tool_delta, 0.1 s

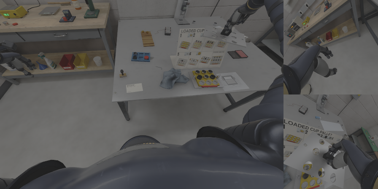R 492 277 598, 0 100 0, 43 0 90, 13, tips 14 32 124, 23 60 125, 6 60 125, -10 43 56, -22 42 51. L -597 373 371, 0 100 0, 44 0 -90, 45, tips 15 -17 124, 23 -76 125, 6 -77 126, -10 -40 66, -22 -39 59. Base. Camera 1356, 0 86 51, 100 0 0

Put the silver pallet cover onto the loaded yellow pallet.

R500499498500500500487t502512496i499493497m500493496r500500500l500500500 L499501499500500500499t500501500r500500499l501500499 B504500443
